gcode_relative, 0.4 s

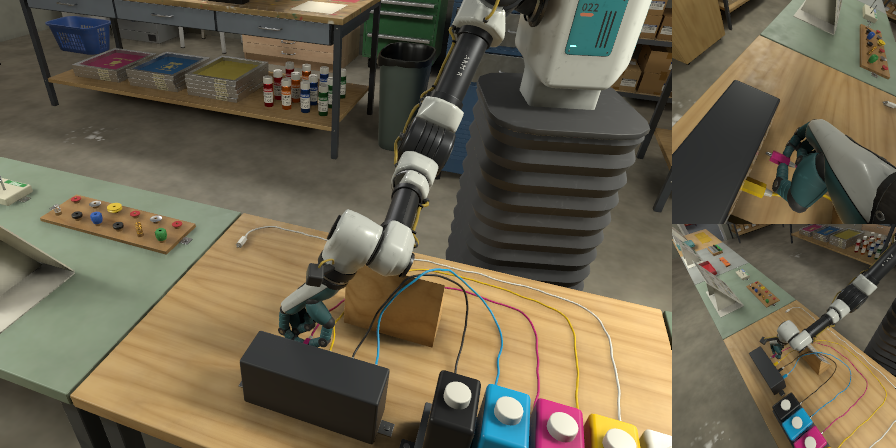R 514 -482 38, 34 20 -92, -28 -91 -30, 2, tips 18 34 106, 18 58 107, 7 45 62, -10 43 56, -22 42 51. Base. Camera 1098 -396 703, -82 -7 -56, -10 99 3

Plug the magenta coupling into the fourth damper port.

G91 G1 X1.6 Y0.1 Z-0.5 A0.0 B0.0 C0.0 S0.0
M100 (thumb) 0.3 -0.9 0.3
M100 (index) 0.1 1.0 0.4
